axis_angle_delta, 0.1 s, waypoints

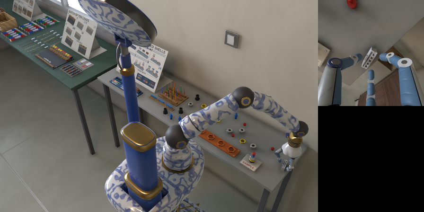R 480 -376 819, 0 1 -100, 19 -98 -1, 48, tips 0 -32 147, 28 16 146, -27 16 146. Base. Camera -646 -645 2099, 51 55 -66, 70 -71 -4

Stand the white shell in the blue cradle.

position: 0.0 0.0 -1.3; rotation: -0.52 -0.35 -0.78 0.2; gripper: 4.8; thumb: 0.0 0.0 0.0; index: 0.0 0.0 0.0; middle: 0.0 0.1 0.1
base: 0.0 -0.1 0.0
